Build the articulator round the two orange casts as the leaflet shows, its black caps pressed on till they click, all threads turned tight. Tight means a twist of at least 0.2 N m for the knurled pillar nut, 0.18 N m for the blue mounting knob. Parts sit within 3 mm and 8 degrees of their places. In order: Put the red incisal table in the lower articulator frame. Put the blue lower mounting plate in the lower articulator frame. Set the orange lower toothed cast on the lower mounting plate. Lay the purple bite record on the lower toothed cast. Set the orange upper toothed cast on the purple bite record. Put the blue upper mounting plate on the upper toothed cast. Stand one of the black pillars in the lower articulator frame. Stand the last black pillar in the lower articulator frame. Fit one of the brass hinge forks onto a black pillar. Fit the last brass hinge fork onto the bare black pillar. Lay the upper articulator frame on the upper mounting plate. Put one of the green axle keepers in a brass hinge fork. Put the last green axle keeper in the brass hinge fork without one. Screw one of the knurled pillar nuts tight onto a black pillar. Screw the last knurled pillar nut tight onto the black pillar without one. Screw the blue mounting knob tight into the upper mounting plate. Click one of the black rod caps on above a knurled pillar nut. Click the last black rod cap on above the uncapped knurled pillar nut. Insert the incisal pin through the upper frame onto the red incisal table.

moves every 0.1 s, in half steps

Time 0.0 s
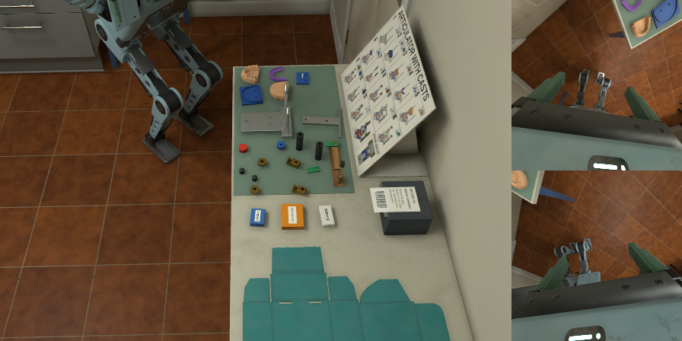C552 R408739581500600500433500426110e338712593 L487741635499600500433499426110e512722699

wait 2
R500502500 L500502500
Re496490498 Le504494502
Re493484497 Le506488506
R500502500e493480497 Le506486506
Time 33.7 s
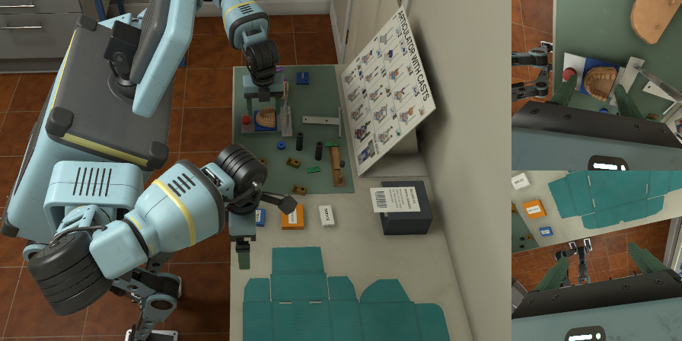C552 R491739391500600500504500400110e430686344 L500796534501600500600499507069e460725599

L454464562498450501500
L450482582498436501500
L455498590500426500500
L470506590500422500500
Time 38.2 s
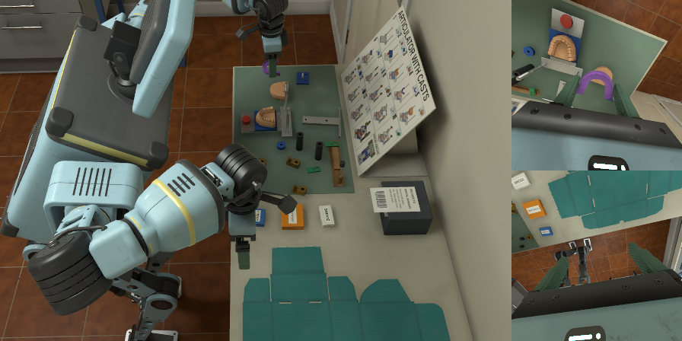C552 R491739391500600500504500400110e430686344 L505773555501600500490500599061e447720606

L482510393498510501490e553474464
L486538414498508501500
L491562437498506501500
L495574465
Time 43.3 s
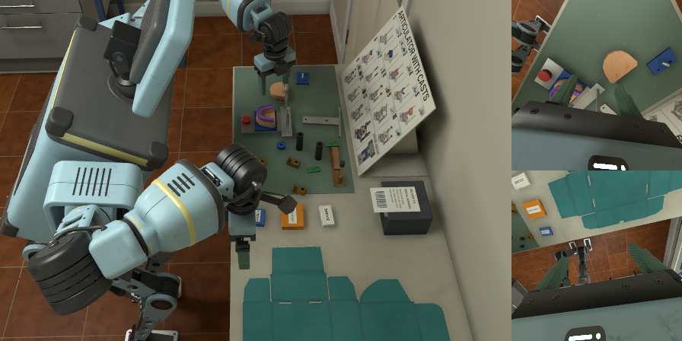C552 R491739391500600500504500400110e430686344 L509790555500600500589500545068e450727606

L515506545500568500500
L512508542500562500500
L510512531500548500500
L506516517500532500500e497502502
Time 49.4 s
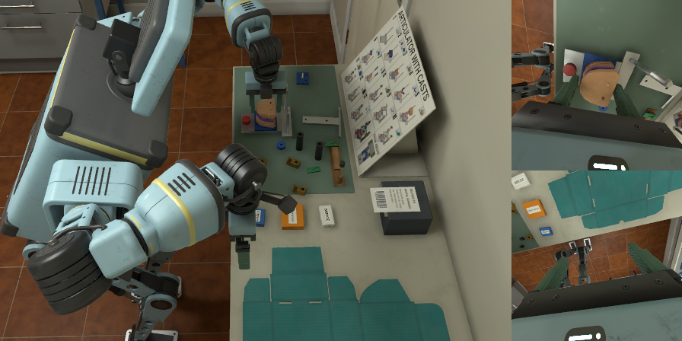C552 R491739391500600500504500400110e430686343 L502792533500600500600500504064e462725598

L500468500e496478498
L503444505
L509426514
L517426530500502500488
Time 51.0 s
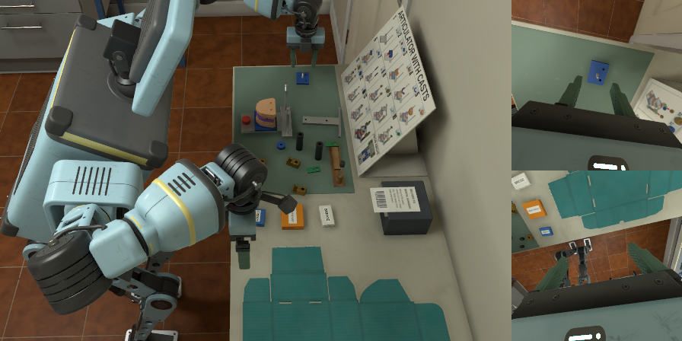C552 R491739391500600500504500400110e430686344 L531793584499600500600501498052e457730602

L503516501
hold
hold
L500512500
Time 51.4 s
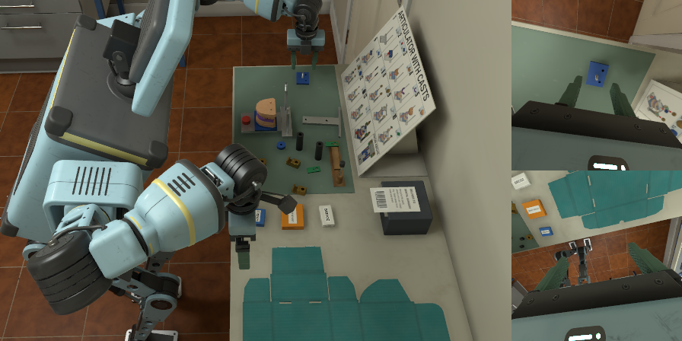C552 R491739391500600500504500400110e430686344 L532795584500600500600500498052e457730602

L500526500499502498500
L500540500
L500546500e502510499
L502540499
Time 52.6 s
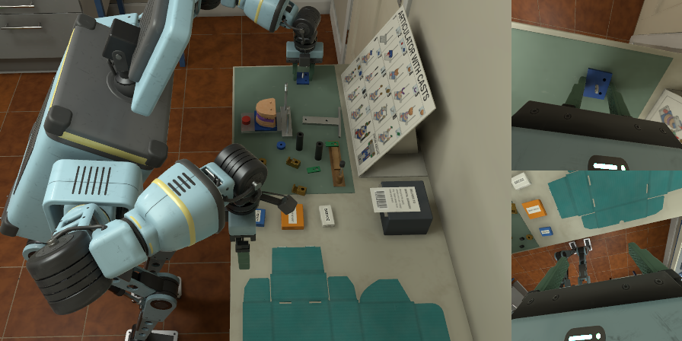C552 R491739391500600500504500400110e430685343 L531807584500600500600500497039e458734602

L500482500
L500460500
L497434495
L492416488
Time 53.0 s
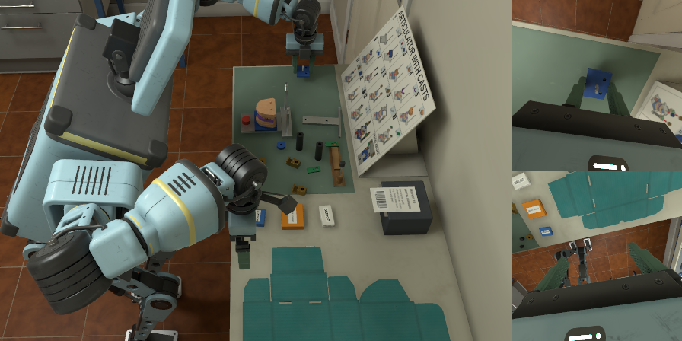C552 R491739391500600500504500400110e430686343 L531796583501600500600499497039e457731602

L486406474
L475412457501498502500e489466502
L465426437e487464501
L455442422500496500500
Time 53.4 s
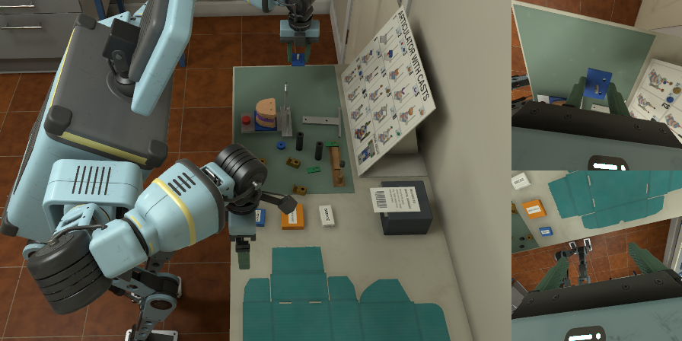C552 R491740391500600500504500400110e430685343 L525778572501600501600499498039e454724603

L448460410
L445470402498496501500
L443484399
L442496397498496501490e516482485
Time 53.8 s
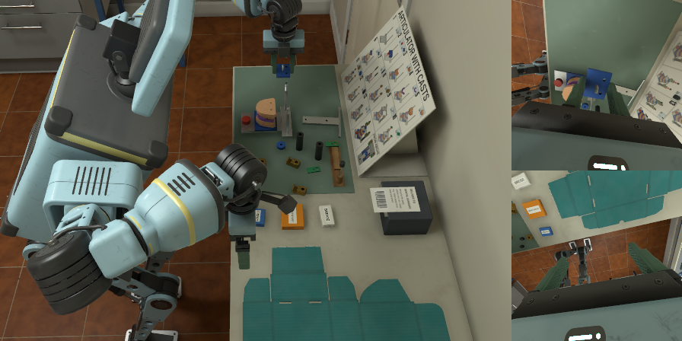C552 R491739391500600500504500400110e430686344 L513773551501600501600499501039e454721602

L445510402e521484482
L450522411498498501500e528490477
L465540434498498501500
L481550462
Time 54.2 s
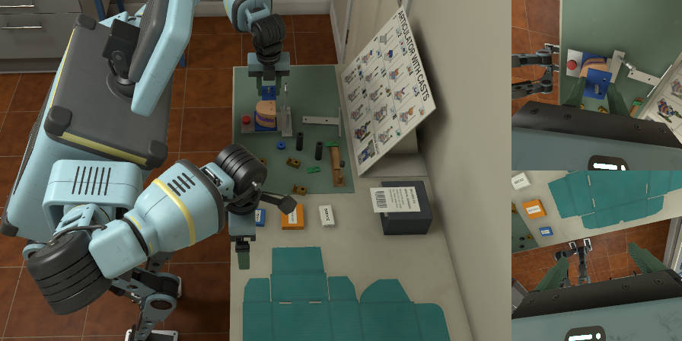C552 R491739391500600500504500400110e430685344 L504777535501600501600499503039e459719598

L492544484
L498528497
L500514500
hold
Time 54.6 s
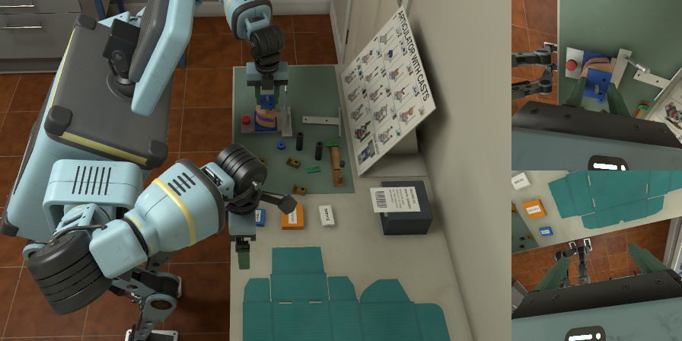C552 R491739391500600500504500400110e430686344 L503784533500600500600500503039e461721598

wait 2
L500502500
L500506500
L500508500
L500508500
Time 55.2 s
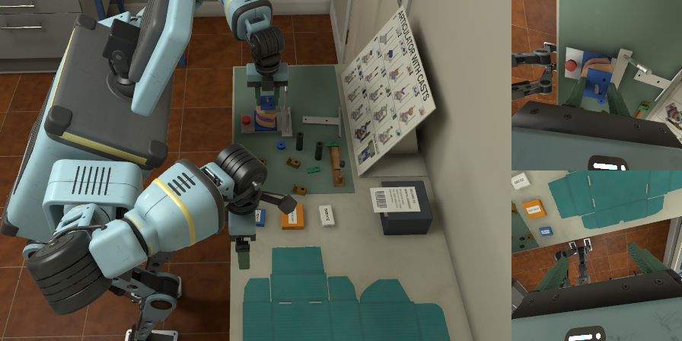C552 R491739391500600500504500400110e430686343 L503785533500600500600500503039e461722598

L500508500
L500508500
L500508500
L500508500
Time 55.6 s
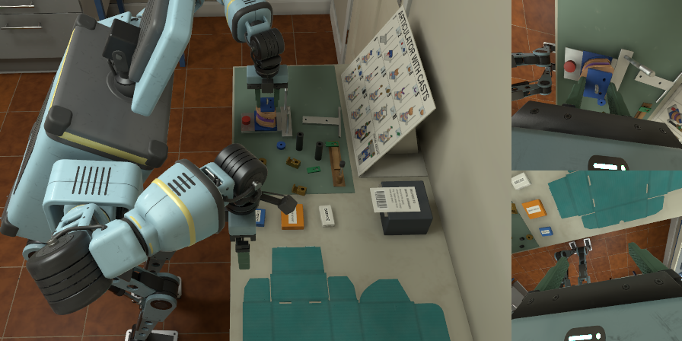C552 R491739391500600500504500400110e430686343 L503787533500600500600500503039e461723598

L500508500
L500506500
L500504500
hold
L500500500
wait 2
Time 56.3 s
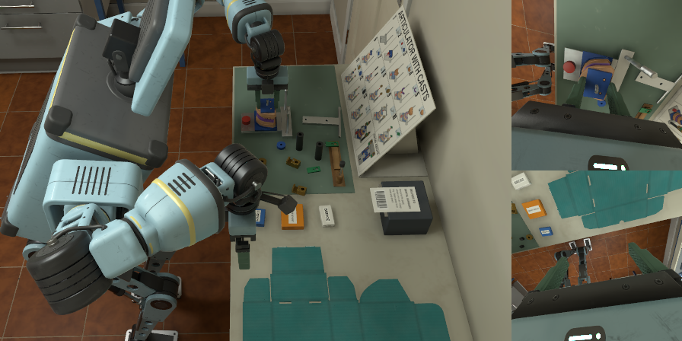C552 R491739391500600500504500400110e430686343 L503788533500600500600500503039e462723598

hold
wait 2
L500500500500500500510
L500500500500498500508
hold
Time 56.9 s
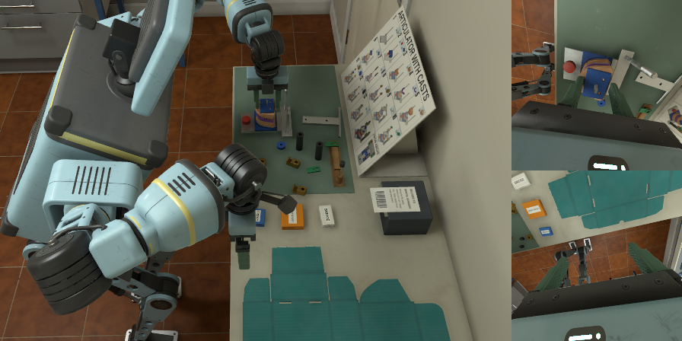C552 R491739391500600500504500400110e430686343 L503788533500600500600500504047e462723598

hold
hold
L500484500
L500464500
L504446495500502500500
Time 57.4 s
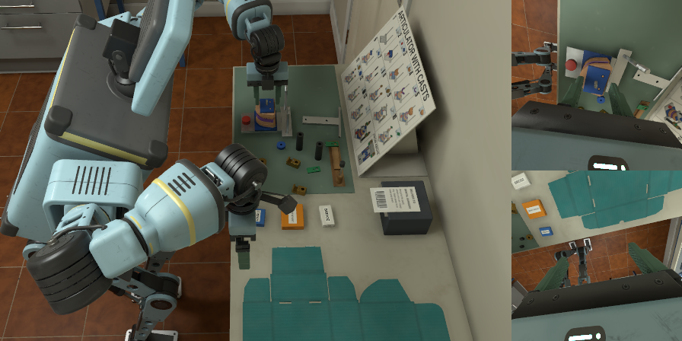C552 R491739391500600500504500400110e430686343 L503782533500600500600500504047e461722598

L510436489501504502485
L525446472501508502500
L545468455500514500500
L565486438500518500500e560480434
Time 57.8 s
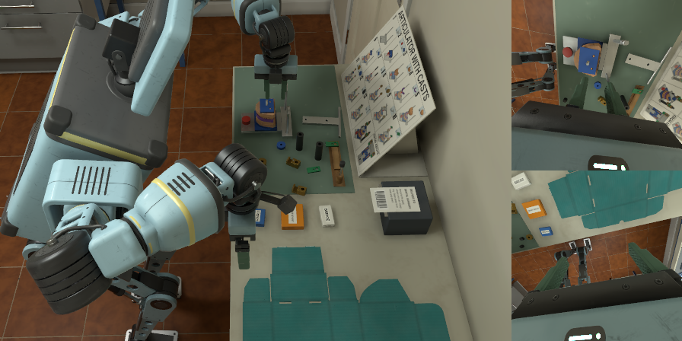C552 R491739391500600500504500400110e430685344 L510773526500600500600500496032e466717592

L575496424500522500500
L570504427500522500500
L559514439500518500500
L541536460500512500500
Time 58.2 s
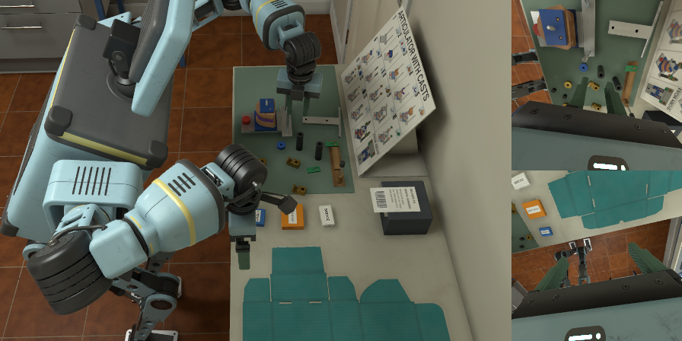C552 R491739391500600500504500400110e430686344 L523774512499600500598501482032e480716575

L523558481
L510560494499502498500
L502548499
L500528500
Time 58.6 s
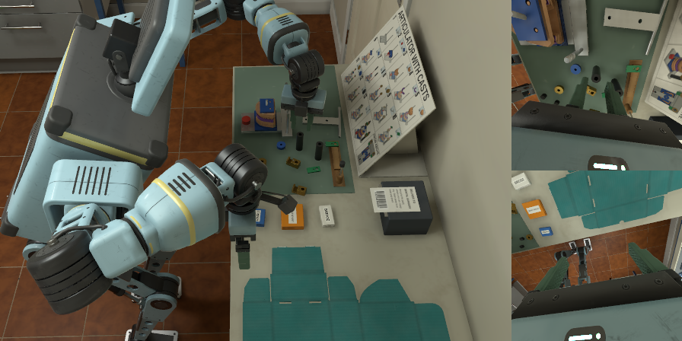C552 R491739391500600500504500400110e430686344 L526785510499600500598501480032e483722572

L498510501
hold
L500500500
hold
L500508500500502500500e501496497
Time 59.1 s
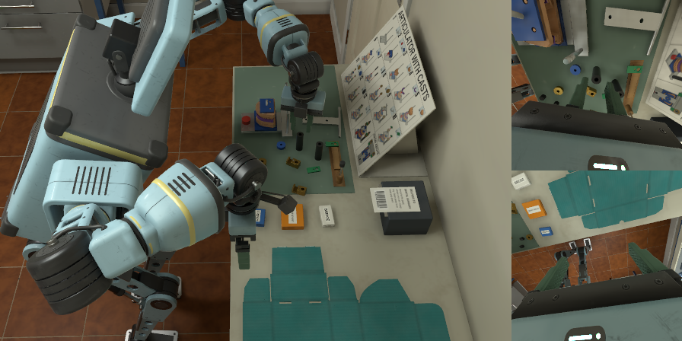C552 R491739391500600500504500400110e430686343 L526787510500600500598500480032e483723573

L499520498
L499530498499502498500
L499540498
L500536500
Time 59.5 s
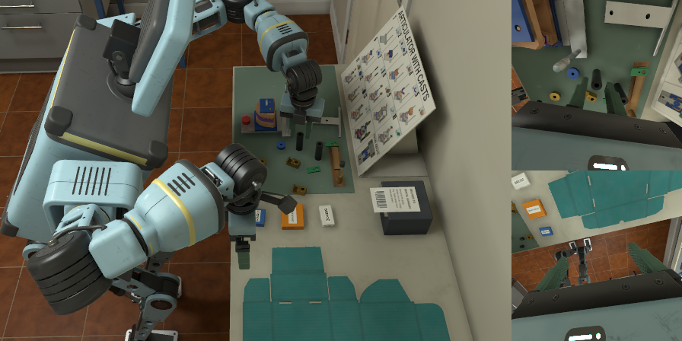C552 R491739391500600500504500400110e430686344 L526794509500600500598500478032e483725573

L500528500500500500482
L500514500
hold
L500502500
hold
L500502500500500500492
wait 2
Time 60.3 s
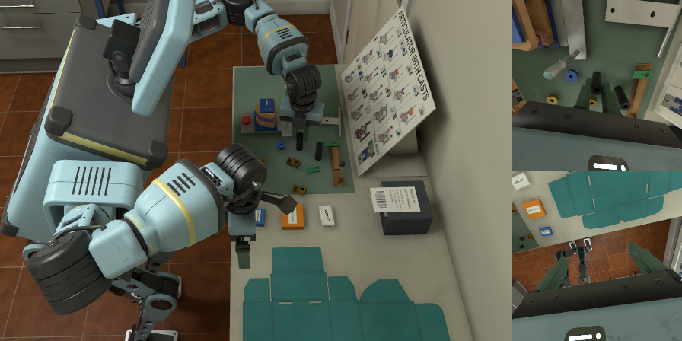C552 R491739391500600500504500400110e430686344 L526796509500600500598500478019e484727572

L500480500
L500454500
L500422500
L498398501e488450500
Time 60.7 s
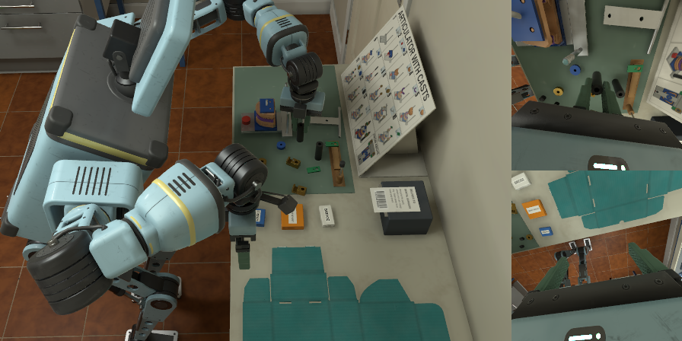C552 R491739391500600500504500400110e430686344 L526784509501600500598499478019e483723573

L498390511e483444504
L494398525
L486424552
L478448578
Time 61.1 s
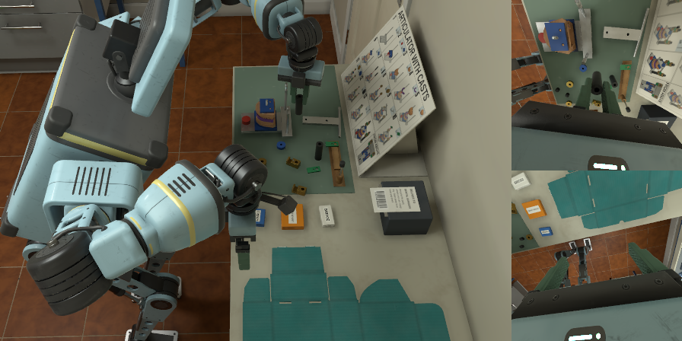C552 R491739391500600500504500400110e430686343 L524765517501600500598499478019e477713577

L474470602501500502500
L472486613e437506576
L473498603e439510567
L477504583e448512552
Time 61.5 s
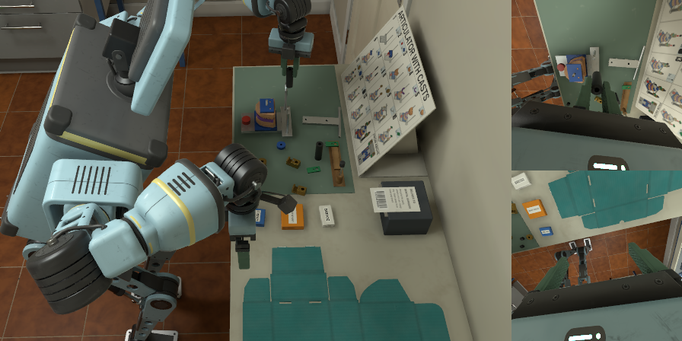C552 R491739391500600500504500400110e430685343 L518762540500600500598500478019e465714593

L487512554
L494514528
L498510511
hold
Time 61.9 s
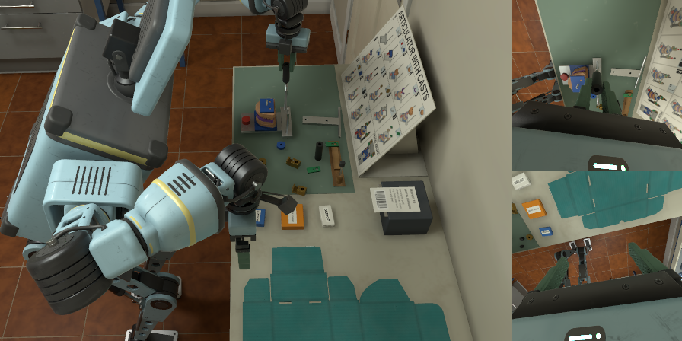C552 R491739391500600500504500400110e430686343 L516764546500600500598500478019e460717597

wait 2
L501502497
L501504497
L501506497
L501508497
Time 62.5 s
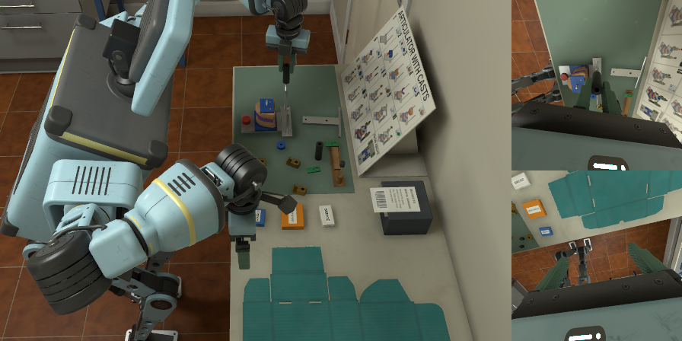C552 R491739391500600500504500400110e430686343 L517765545500600500598500478019e460717597

L502508499
L501508502
L499508503
L498510501
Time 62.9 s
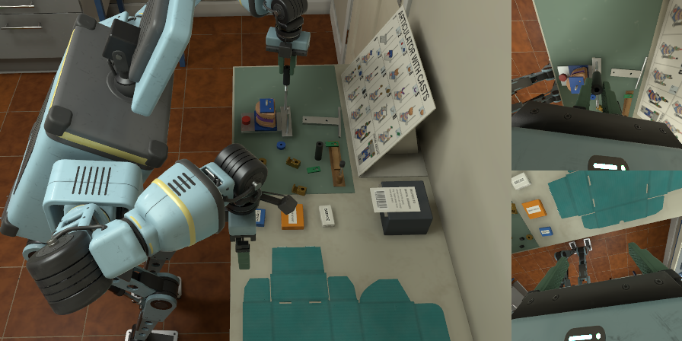C552 R491739391500600500504500400110e430686343 L517766545500600500598500478019e460717597

L498512501
L499514498502500499500
L499512498
L499510498
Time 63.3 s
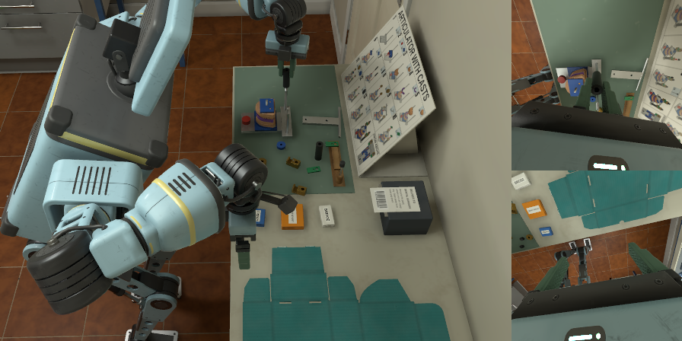C552 R491739391500600500504500400110e430686344 L517769546501600501598499478019e460718598

L499510498500502500500
L498512497
L498512497500500500500
L499512498
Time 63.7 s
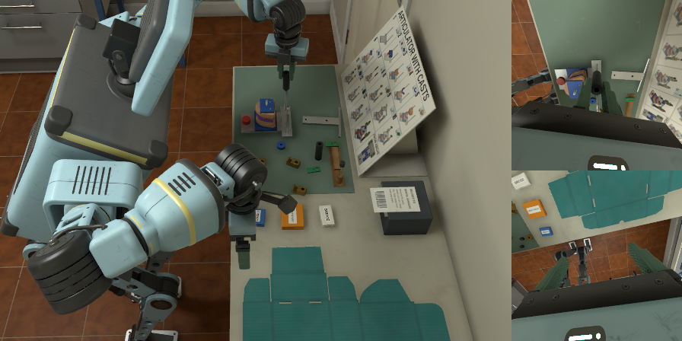C552 R491739391500600500504500400110e430686344 L517771545502600502597499478019e460719598

L497512499500500500500
L497512499
L499512498
L499512498
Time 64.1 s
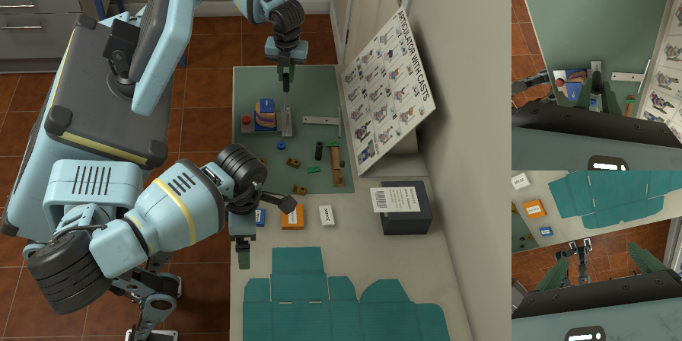C552 R491739391500600500504500400110e430686343 L517773545502600503597498478019e460720598

L500516500497500502500
L499500498498500501500
hold
hold
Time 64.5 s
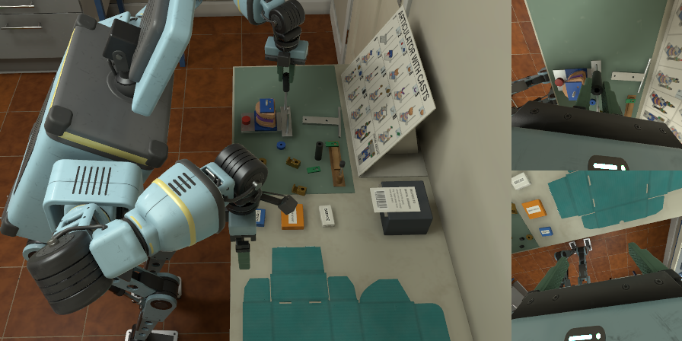C552 R491739391500600500504500400110e430686343 L517774545502600502597498478019e460720598

hold
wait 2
L496498498499500503500
hold
L493500497
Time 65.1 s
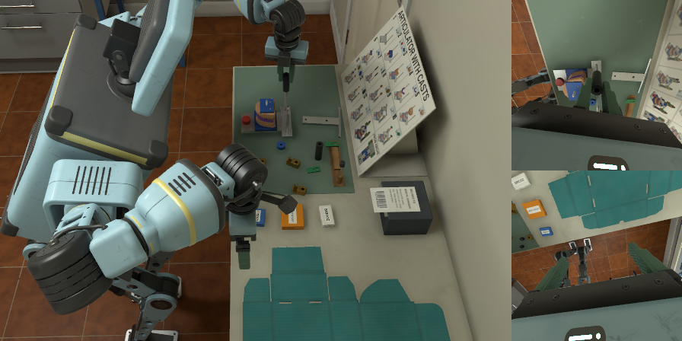C552 R491739391500600500504500400110e430686343 L516773545502600502598499478019e460720598

L493502497
L496506498
L497510499498500504500
L497514499
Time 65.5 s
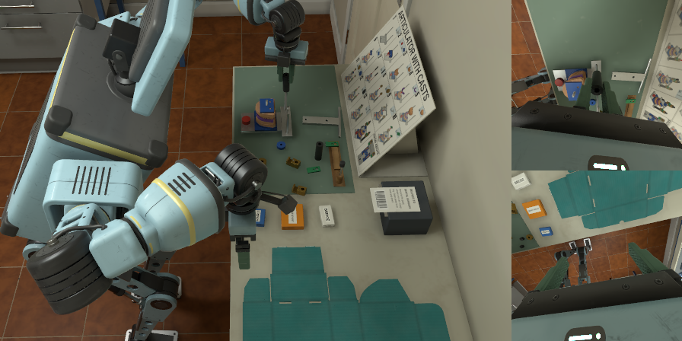C552 R491739391500600500504500400110e430686343 L516774545502600502598499478019e460721598

L497518499498500504500
L500500500500500500500
L497498499501500502500
hold
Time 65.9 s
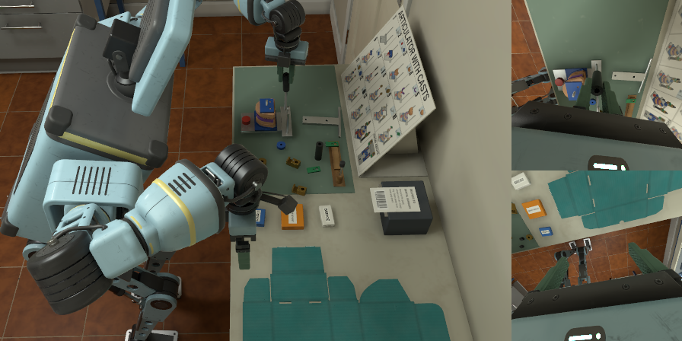C552 R491739391500600500504500400110e430686343 L516774545501600501598499478019e460721598

hold
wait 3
L494498499
L492498498501498502500
L493502500
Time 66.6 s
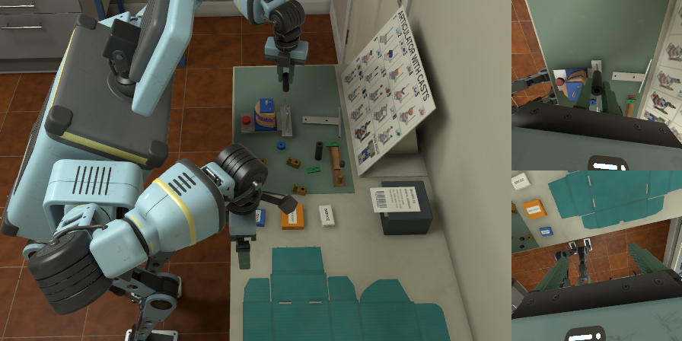C552 R491739391500600500504500400110e430686343 L516774545501600502598499479019e460721598

L496508500499500503500
L497512499498500504500
L497516499498500504500
L500500500500500500500
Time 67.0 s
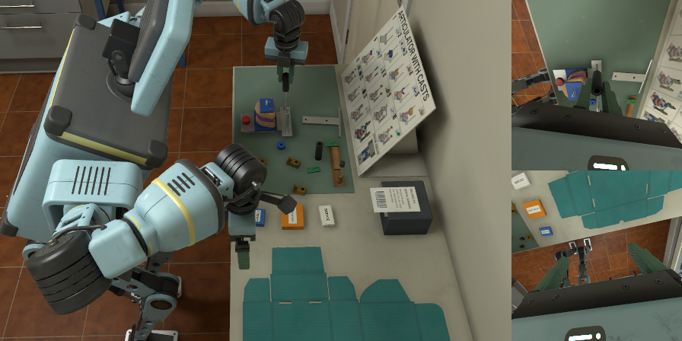C552 R491739391501600500504500400110e430686343 L516774545501600501598499479019e460721598

L497500499501500502500
hold
hold
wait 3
L494498499
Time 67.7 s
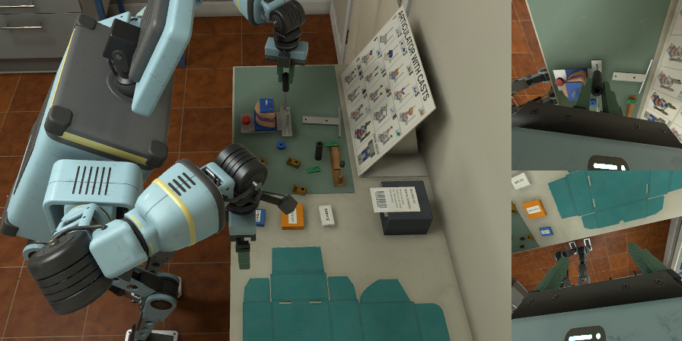C552 R491739391500600500504500400110e430686343 L516774545501600501598499479019e460721598

L493498497
L495500496
L496504498
L497510499
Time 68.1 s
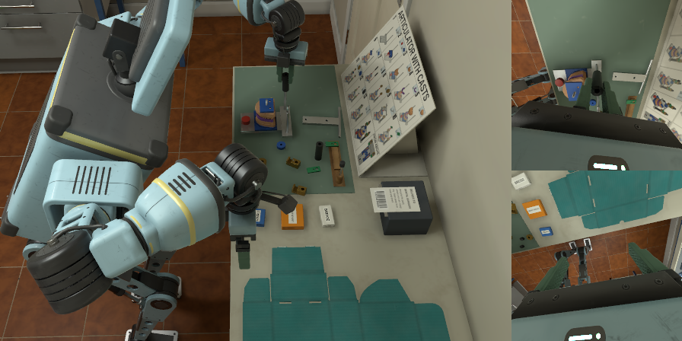C552 R491739391500600500504500400110e430686344 L516774545501600501598499479019e460721599

L500514500498502504500
L500516500
L499500498500500500500
hold
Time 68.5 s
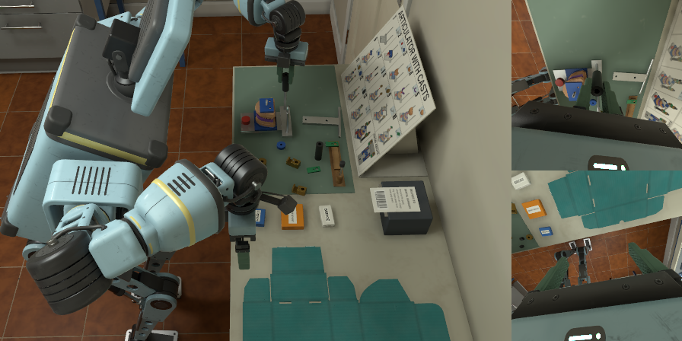C552 R491739391500600500504500400110e430686343 L516775545501600501598499478019e460722598

hold
hold
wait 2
L497498499501500502500
L500496500
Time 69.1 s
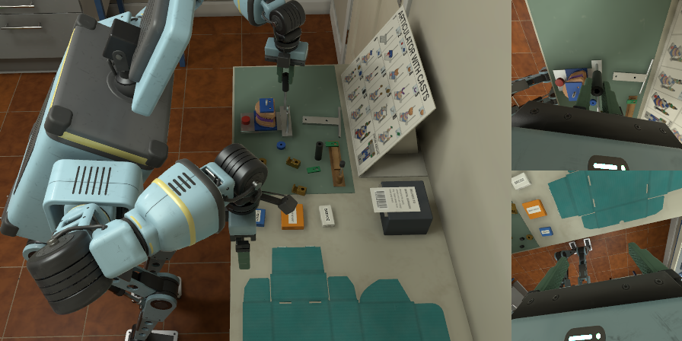C552 R491739391500600500504500400110e430686343 L516775545501600501598500478019e460722598

L500496500499500503500
L500498500
L498504501
L500508500
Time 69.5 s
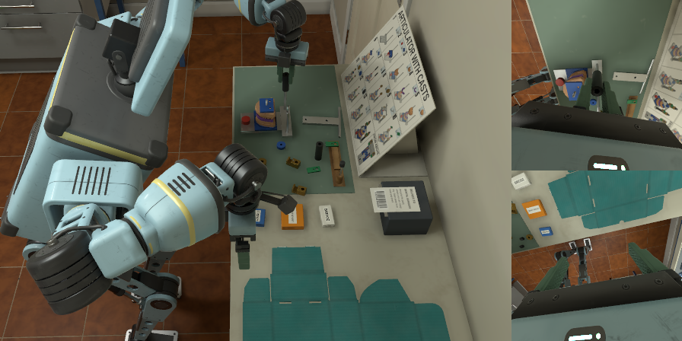C552 R491739391500600500504500400110e430686343 L516775545500600501598500478019e460722598

L498508501
L498510501
L498512501
L500500500500500500500
hold
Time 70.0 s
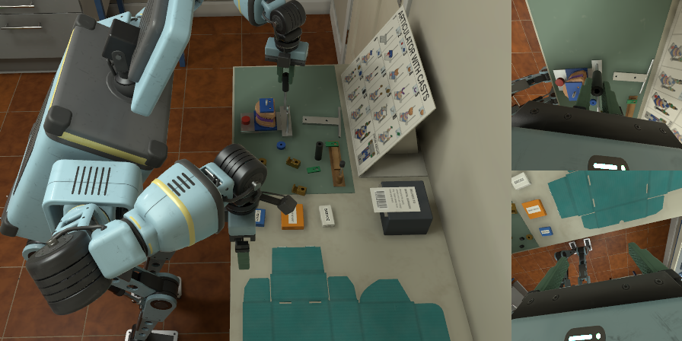C552 R491739391500600500504500400110e430686343 L516775545500600501598500478019e460722598

hold
hold
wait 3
L498500501498500501500
L498498501495500503500
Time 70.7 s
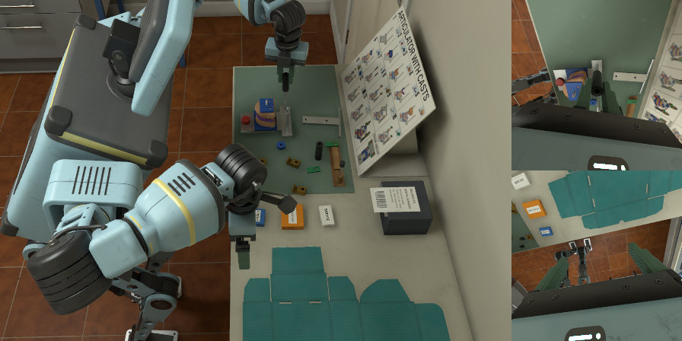C552 R491739391500600500504500400110e430686343 L516775545500600500598500478019e460722599

L500498500492500503500
L500498500494500502500
hold
hold
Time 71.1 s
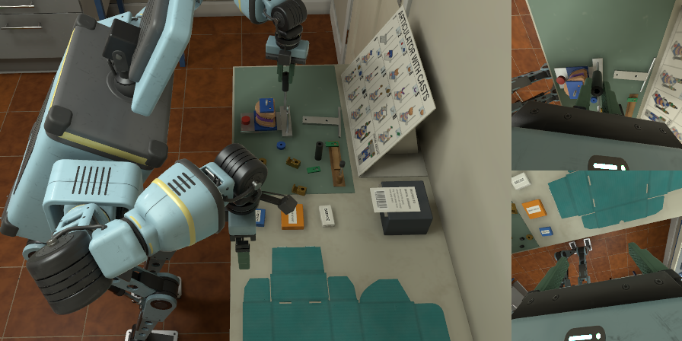C552 R491739391500600500504500400110e430686343 L516774546499600496598500478019e459723599

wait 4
L501502497
hold
L499504498
L500504500
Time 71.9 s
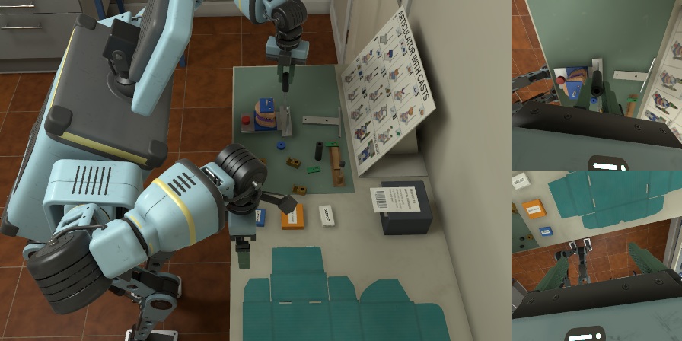C552 R491739391500600500504500400110e430686344 L516775546499600496598500478019e460723599

L500506500
L499508498
L499508498
L499510498
